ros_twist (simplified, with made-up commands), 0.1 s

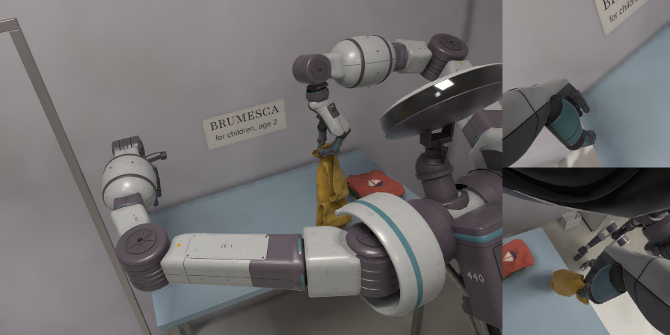R 524 26 407, 38 14 -92, -86 -30 -40, 0, tips 23 49 154, 25 70 155, 6 60 153. L 846 526 240, -14 5 -99, -96 24 15, 44, tips 21 -26 153, 30 -90 155, 6 -90 154. Base. Camera -385 609 1030, 80 -30 -53, -42 -90 -13

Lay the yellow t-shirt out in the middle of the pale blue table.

right_twist: {linear: {x: 0.133, y: 0.033, z: -0.042}, angular: {x: 0.00, y: 0.00, z: 0.00}}
right_gripper: {position: 0.000}
right_thumb: {thumb_x: 0.000, thumb_y: 0.000, thumb_z: 0.000}
right_index: {index_x: 0.000, index_y: 0.000, index_z: 0.000}
right_middle: {middle_x: 0.000, middle_y: 0.000, middle_z: 0.000}
left_twist: {linear: {x: 0.000, y: 0.000, z: 0.000}, angular: {x: 0.00, y: 0.00, z: 0.00}}
left_gripper: {position: 0.044}
left_thumb: {thumb_x: 0.000, thumb_y: 0.000, thumb_z: 0.000}
left_index: {index_x: 0.000, index_y: 0.000, index_z: 0.000}
left_middle: {middle_x: 0.000, middle_y: 0.000, middle_z: 0.000}
cmd_vel: {linear: {x: 0.000, y: 0.000}, angular: {z: 0.00}}
